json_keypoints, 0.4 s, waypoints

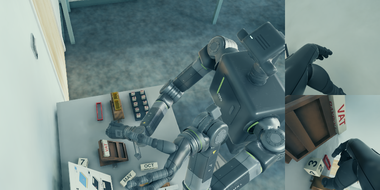R 496 -150 81, -7 -70 -71, 99 -10 0, 37, tips 15 11 125, 15 82 125, 6 43 74, -10 41 66, -21 39 59. L 508 284 751, 96 -24 11, -23 -97 -8, 96, tips 15 12 123, 21 -106 124, 4 -106 125, -13 -107 122, -28 -104 102. Base. Camera 562 520 1354, -16 -54 -82, -97 23 3
{"right": {"points": [505.0, -65.7, 165.6, 467.8, -147.0, 80.6, 524.8, -152.9, 80.6], "thumb": [14.9, 10.5, 124.6], "index": [15.1, 82.3, 125.2], "middle": [6.3, 43.4, 74.1], "ring": [-9.9, 40.7, 65.6], "little": [-20.8, 38.8, 59.5]}, "left": {"points": [392.5, 313.1, 738.1, 494.6, 227.9, 746.3, 521.8, 340.2, 756.0], "thumb": [15.0, 12.0, 123.1], "index": [21.1, -105.6, 124.2], "middle": [4.0, -106.2, 125.3], "ring": [-12.6, -106.9, 121.5], "little": [-28.1, -104.4, 102.2]}, "base": [0.0, 0.0, 0.000]}

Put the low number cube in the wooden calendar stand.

{"right": {"points": [503.6, -98.9, 112.8, 466.2, -180.2, 28.1, 522.3, -186.3, 28.0], "thumb": [14.3, 10.5, 124.5], "index": [15.2, 82.5, 125.2], "middle": [6.3, 43.6, 74.0], "ring": [-10.0, 40.7, 65.2], "little": [-21.1, 39.3, 59.2]}, "left": {"points": [392.4, 312.9, 738.2, 494.5, 227.6, 746.4, 521.7, 340.0, 756.1]}, "base": [0.0, 0.1, 0.000]}
